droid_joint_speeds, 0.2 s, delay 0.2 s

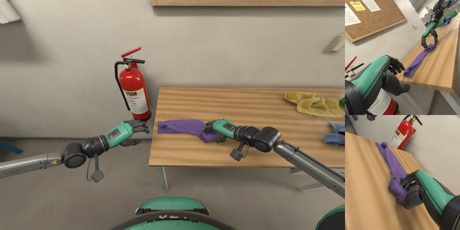R joints -8 61 -12 129 47 -39 4, 409 -187 840, 19 12 -97, 78 58 22, 33, tips 15 26 123, 21 72 125, 4 75 125, -13 73 122, -28 74 109. L joints 75 84 -112 130 -103 -15 162, 382 130 885, 38 -47 -79, -51 61 -61, 44, tips 15 -18 124, 21 -77 125, 4 -76 125, -12 -77 121, -27 -78 109. Torso joints 266. Base. Head 0 43. Camera 126 0 1316, 66 0 -75, 0 -100 0

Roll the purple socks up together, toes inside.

[-0.06, -0.02, 0.01, -0.03, 0.01, 0.16, -0.04, 0.69, -0.007, -0.051, 0.014, 0.000, 0.022, 0.007, 0.000, 0.019, 0.003, 0.000, -0.011, 0.000, 0.000, -0.006, 0.000, 0.00, 0.00, 0.00, 0.00, 0.00, 0.00, 0.00, 0.54, 0.000, 0.000, 0.000, 0.000, 0.000, 0.000, 0.000, 0.000, 0.000, 0.000, 0.000, 0.000, 0.000, 0.000, 0.000, 0.000, 0.000, 0.000, 0.00, 0.00, 0.00]
